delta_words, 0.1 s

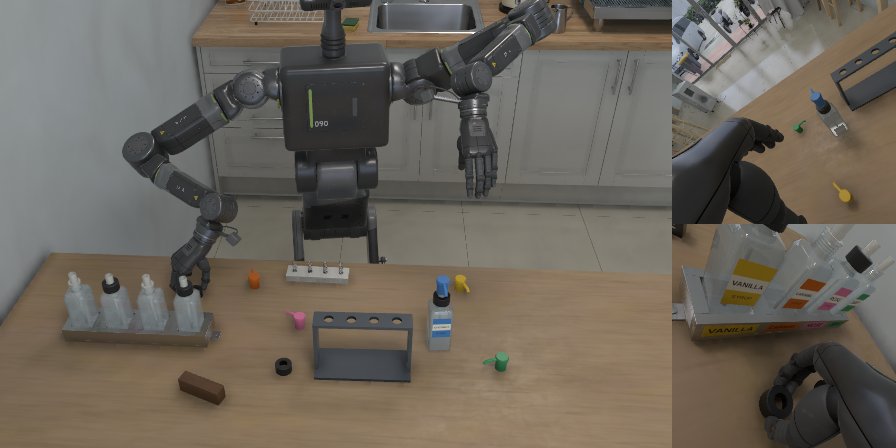R -381 1124 1324, 0 100 0, -80 0 -59, 31, tips 15 22 124, 24 68 125, 6 68 125, -10 40 65, -21 39 58. L 281 827 1347, 0 100 0, -7 0 100, 96, tips 15 12 123, 21 -106 124, 4 -106 125, -13 -107 122, -28 -104 102. Base. Camera 2014, -1 57 82, 100 2 0

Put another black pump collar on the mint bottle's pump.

R right 0 close 16t501517496i499492498m499493497r500500497l500500498 L tipaway 0 B500500500
